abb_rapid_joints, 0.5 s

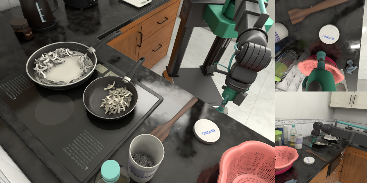R joints 31 95 110 131 0 -79 -69, 711 -397 140, 24 -15 -96, -58 77 -26, 40. Torso joints 566. Camera 1005 -744 612, -63 14 -77, 12 99 8
MoveAbsJ [30.9,95.4,109.7,130.6,-0.3,-79.1,-68.6], vmax, fine, tool0;
g_MoveTo 40.0;
Set_torso [566.0];

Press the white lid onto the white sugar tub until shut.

MoveAbsJ [30.3,90.7,133.8,154.3,0.2,-90.4,-60.1], vmax, fine, tool0;
